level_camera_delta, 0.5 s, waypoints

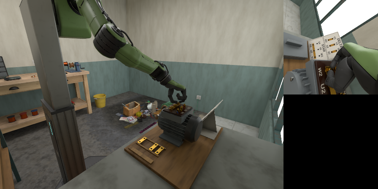R 198 278 652, 12 96 -26, 99 -9 13, 1, tips 18 35 106, 18 58 108, 6 43 72, -10 40 64. Base. Camera 469, 0 32 95, 100 1 0

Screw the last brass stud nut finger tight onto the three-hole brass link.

R497503503527561493499t502519488i504480486m500500495r500500495 B500500500
